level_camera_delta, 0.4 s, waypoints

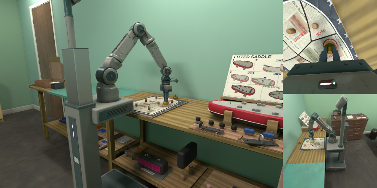R 180 363 1405, 0 100 0, 36 0 -93, 16. Base. Camera 421, -1 22 98, 100 3 0

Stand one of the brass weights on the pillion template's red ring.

R500506499500500500526 B500500500
